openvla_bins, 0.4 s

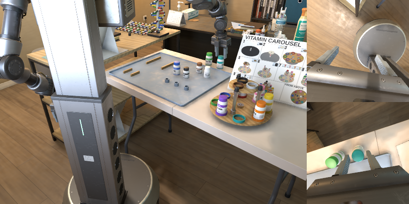R 419 -289 1559, 16 78 60, 65 37 -66, 49. L -480 106 1392, 7 81 58, 95 12 -28, 110. Base. Camera 1373, -3 -86 -51

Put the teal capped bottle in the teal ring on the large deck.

128 132 130 128 128 128 115 128 128 128 128 128 128 255 128 128 128
